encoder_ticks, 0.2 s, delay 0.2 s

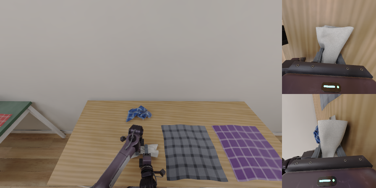R joints -11 10 -65 74 61 -3 -66, 375 -35 867, 93 0 -38, -38 0 -93, 42. L joints 2 -7 -28 75 16 -91 -77, 374 26 842, -20 0 -98, 98 0 -20, 38. Torso joints 921. Base. Head 0 45. Camera 135 -1 1635, 71 0 -71, 0 -100 0
1924,2160,1313,2892,2742,2009,1296,42,2075,1967,1732,2905,2228,1012,1168,38,921,0,0,2048,2047,2560

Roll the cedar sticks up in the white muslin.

1923,2160,1312,2893,2743,2008,1295,47,2076,1967,1732,2903,2229,1012,1170,35,921,0,0,2048,2048,2560
